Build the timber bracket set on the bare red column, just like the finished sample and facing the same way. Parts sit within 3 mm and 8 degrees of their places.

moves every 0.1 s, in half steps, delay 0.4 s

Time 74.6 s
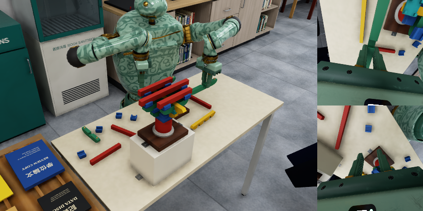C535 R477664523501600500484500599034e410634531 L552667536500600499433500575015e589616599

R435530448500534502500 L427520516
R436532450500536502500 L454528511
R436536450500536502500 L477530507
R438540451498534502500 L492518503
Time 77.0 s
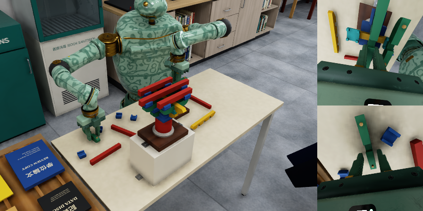C535 R428709486500600500571500570034e385657542 L520672543500600500432500573015e576617589

hold
hold
hold
L502500502
R500498500500500500466 L502500502500500500511
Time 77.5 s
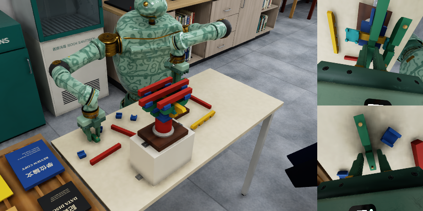C535 R428710486500600499571501570034e385658542 L520673543500600500432500574015e576618589

hold
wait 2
R500496502 L500496502
R500482502 L500478502
R502462502 L504460501500500500508
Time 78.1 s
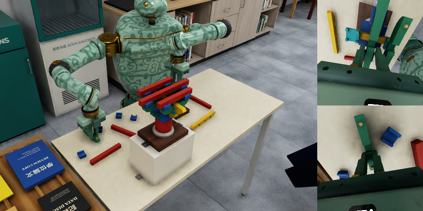C535 R428709485500600499571501570015e385657542 L520673543500600500432500574026e576618589

R508440501500496500500 L523454505
R518426501500488500500 L548458507
R540422504500478500500 L571470510
R558424506500470500500 L585486512
R570434508500466502500 L591496513
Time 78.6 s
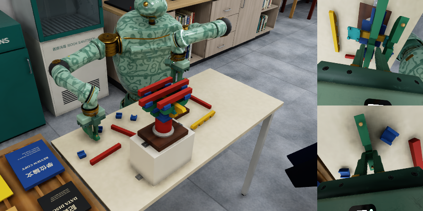C535 R429706486500600499571501570015e385656542 L521669543500600500432500574034e575616590

R575444511500466500500 L591504513
R580452518500464500500 L591510513
R582458520500464500500 L591514513
R584462522500464500500 L589520513502500500500
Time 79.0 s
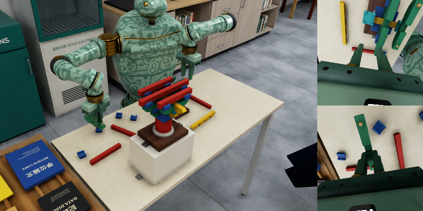C535 R437689486500600499559500581015e390649538 L535663545500600500433500574034e584613598

R585466527502464500500 L585528512
R584472530500464500500 L575534511
R584474534500466498500 L561538511
R583476538500466498500 L537536507
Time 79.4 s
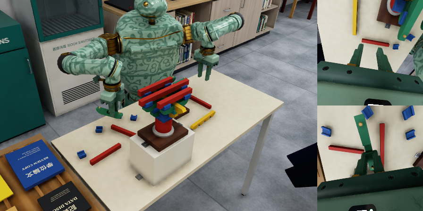C535 R454678489500600499535501594015e401642532 L555665548500600499433500574034e596615607

R583480540500464498500 L518530505
R583482542500464498500 L508518503
R581484544500464500500
R580488550500464500500
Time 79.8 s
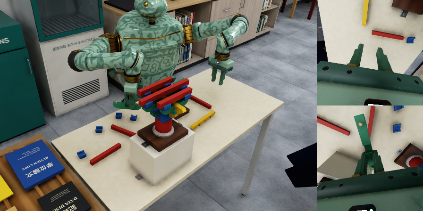C535 R473672495500600499508501600015e414637529 L572672550499600500433499574034e604620614

R577490552500464498500
R575492555500464498500
R575494557500466498500
R574498561500466500500
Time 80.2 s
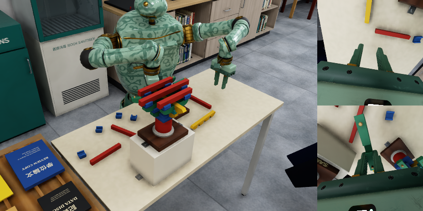C535 R492668504500600500480500598015e428634528 L575677550500600500433499574034e606622615

R570500563500466500500
R562504562500470498500
R554508560500478498500
R539514548500488498500
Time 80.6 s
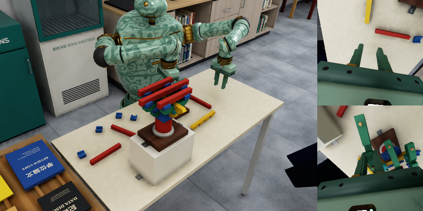C535 R510667516500600500454501589015e442631529 L575677550500600500433500574034e606622615

R526516532500494498500
R510510516
hold
R500500500500500500500
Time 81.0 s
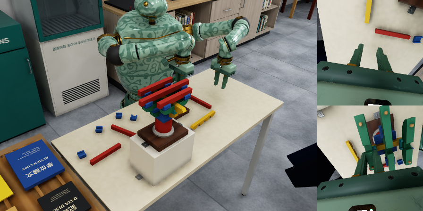C535 R524668529500600500436501577015e455631532 L575677550500600500432500574034e606622615

R500498500
hold
R498502502498498502500
R499508504
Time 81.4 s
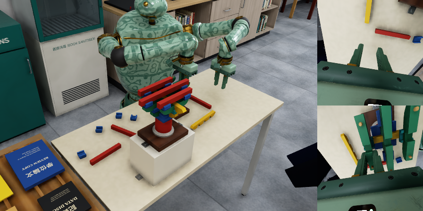C535 R528670533501600500434501575015e458633532 L575677550500600500433500574034e606622615

R502510502
R500510500
R498508500
R498506502
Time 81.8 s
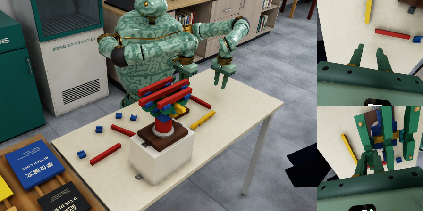C535 R528671533500600499433501574015e458633533 L575677550500600500432500574034e606622615

R500504502
hold
hold
hold
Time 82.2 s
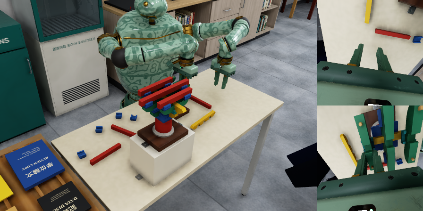C535 R528673533500600499433501574015e458634532 L575677550500600500432500574034e606622615

R500500502500500500511
hold
R500496500 L496500497
R498478500 L486502486
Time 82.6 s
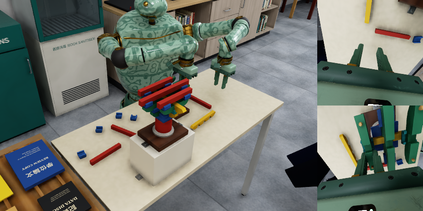C535 R528673533500600499433501574015e458634532 L575677550500600500432500574034e606622615

R496460499500500500519 L476504470
R480448487 L462510452500498500500
R461448474 L452516439498496500500
R440464457500502500500 L445524431498496500500
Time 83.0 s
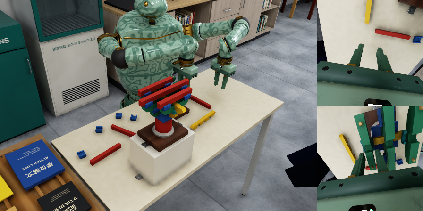C535 R528673533500600499433501574026e459634532 L575677550500600500432500574034e605622615

R425478447500504500500 L444532429
R417490444500504500500 L444542429498496500500
R415498443500504500500e423506487 L449550434
R418504442500504500500e429512490 L459560448498496500500
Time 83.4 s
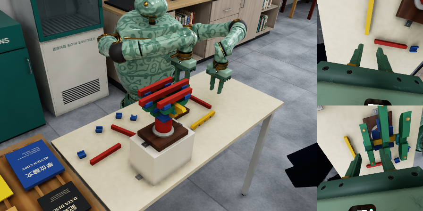C535 R524663530500600499433501574045e455627533 L567679540500600500431499573034e599623605

R420508442 L471564461
R419510444500504502500 L483554479498498500500
R417512444 L493540493
R419514444500504502500 L498522498
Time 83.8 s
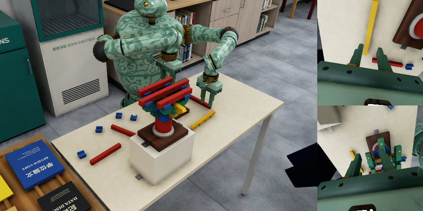C535 R506661518501600499435501576045e438627530 L555688524500600500429499571034e585630590

R419518444500504500500 L500506500
R419520444500504500500
R419522444500504500500
R421524444500504502500
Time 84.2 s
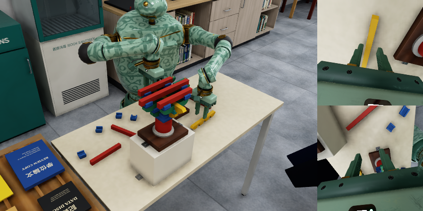C535 R487664505500600499437501577045e423629529 L551700519500600500428500570034e579637584

R421526446500504502500
R421528446500504500500
R421532446498504500500
R423534446498504500500
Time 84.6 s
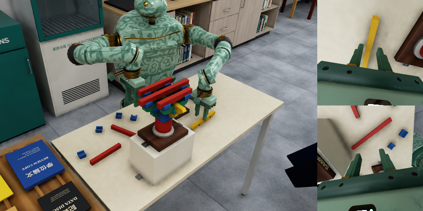C535 R467669491501600500439501580045e410632531 L551701518500600500428500570034e579638584

R425536447500504502500
R427540449500504502500
R429544449498504500500
R430552451498504500500
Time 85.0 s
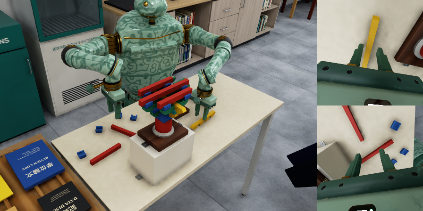C535 R451675480500600500442500581045e405635532 L551701518500600500428500570034e579638584

R436558454500504500500
R449562462
R462560472498502502500
R476552482
